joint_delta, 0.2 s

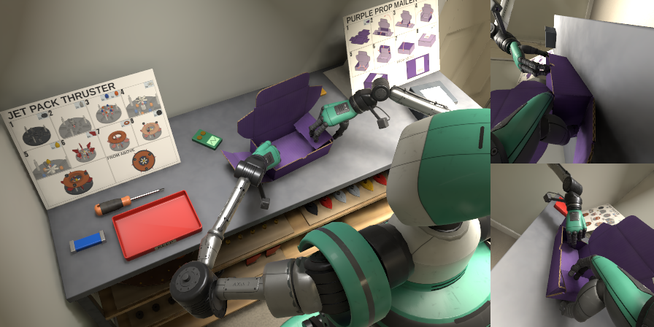R joints 62 51 -54 103 91 -60 -37, 511 -106 65, 13 10 -99, 25 96 13, 50, tips 15 15 124, 24 79 125, 6 80 125, -10 40 66, -22 39 60. L joints 50 54 -57 113 57 -36 -49, 548 105 21, 69 0 -72, -5 100 -4, 0, tips 14 -41 123, 23 -53 124, 7 -52 125, -10 -43 56, -22 -42 51. Torso joints 240. Base. Camera -149 503 1035, 55 -27 -79, -43 -90 1

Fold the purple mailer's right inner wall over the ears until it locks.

R479539500565444547623499t500500500i500499500m500498500r500500500l500500500 L500496496491504501494500t507463478i497517491m497518490r500501500l501501501 B500500500
